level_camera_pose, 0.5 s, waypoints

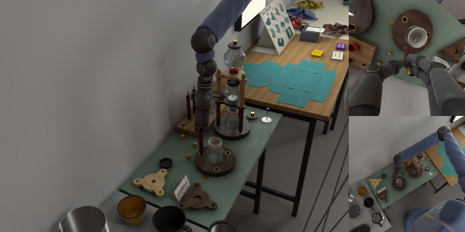R 55 814 1112, -10 99 -6, -10 -7 -99, 6, tips 0 -16 176, 15 10 177, -15 15 178. Base. Camera 946, -4 56 83, 100 7 0
R514704528490599494490493401006t500500500i500500500m500500500 B500500500

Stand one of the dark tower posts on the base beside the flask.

R514708528490599494490493401000t500503499i500498499m500496499
